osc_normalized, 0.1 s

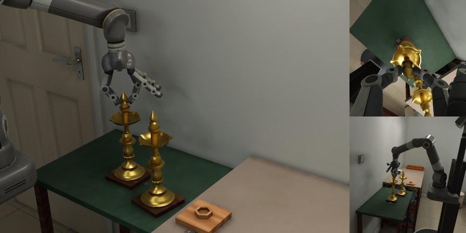R 563 -57 318, 4 -4 -100, 72 -69 5, 22, tips 0 -24 176, 30 124 157, 0 22 178, -30 122 160. Base. Camera -630 -1249 1002, 71 57 -41, 62 -79 -3

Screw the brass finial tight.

[0.000, 0.000, 0.000, 0.000, 0.000, -0.037, 0.91, 0.000, 0.000, 0.000, 0.000, -0.004, 0.007, 0.000, -0.017, -0.011, 0.000, -0.009, 0.008, 0.000, 0.000, 0.000]
